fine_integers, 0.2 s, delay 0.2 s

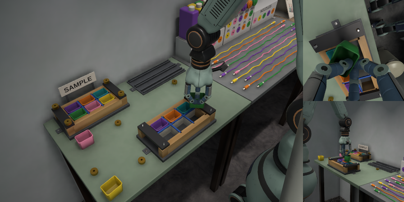R 314 13 908, 0 -1 -100, -63 78 -1, 0, tips 0 -9 147, 6 4 146, -6 5 146. Base. Camera -93 534 1496, 59 -46 -67, -65 -76 -5
31372,1263,90797,10454,-29603,102,0,0,-933,14672,601,405,14607,-568,464,14590,0,0,0

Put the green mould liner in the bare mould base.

30264,9491,91185,18088,-25725,6,0,0,465,13891,-549,-717,13644,634,-733,13591,1,1,0
